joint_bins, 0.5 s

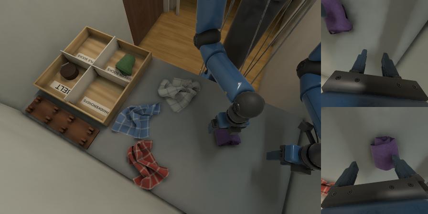R joints -34 9 100 -1 -106 9, 429 11 89, 5 1 -100, -41 91 -1, 92. L joints 2 9 104 6 -113 4, 477 208 116, 0 -10 -99, -6 99 -10, 41. Torso joints 696. Base. Camera 660 -139 731, -33 -17 -93, -36 93 -4

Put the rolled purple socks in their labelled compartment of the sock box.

113 138 102 130 135 129 248 128 128 128 128 128 128 110 128 128 128 128
